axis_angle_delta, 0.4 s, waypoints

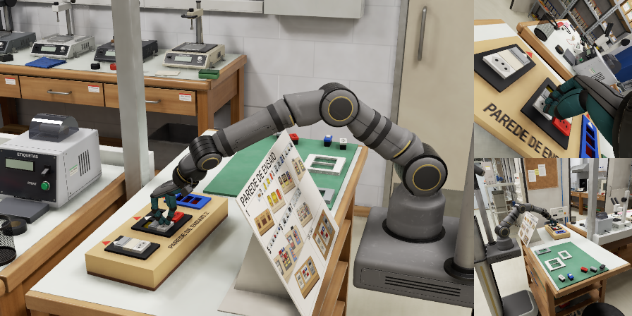R 629 205 82, 1 0 -100, 100 -9 1, 2, tips 12 32 104, 18 47 105, 4 47 105. Base. Camera 28 1427 793, 30 -88 -38, -95 -32 0

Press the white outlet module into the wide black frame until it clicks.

position: -0.1 -0.1 -1.5; rotation: -0.38 0.92 -0.12 0.5; gripper: 1.0; thumb: 0.0 -0.6 0.1; index: 0.0 0.5 0.1; middle: -0.1 0.2 0.1
base: 0.0 0.0 0.0
